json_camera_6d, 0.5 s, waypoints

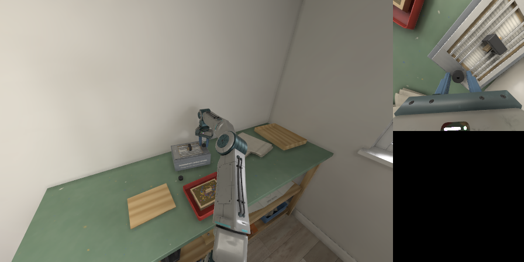R 51 93 954, 0 87 50, -91 -21 36, 38. Base. Camera 1531, 0 -87 -50
{"arm": {"position": [0.051, 0.093, 0.954], "rotation": [-0.417, 0.455, -0.787, -0.909, -0.210, 0.360], "gripper": 0.038}, "base": [0.000, 0.000, 0.000]}

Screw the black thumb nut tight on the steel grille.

{"arm": {"position": [0.051, 0.094, 0.954], "rotation": [0.722, 0.346, -0.599, -0.691, 0.357, -0.628], "gripper": 0.038}, "base": [0.000, 0.000, 0.000]}
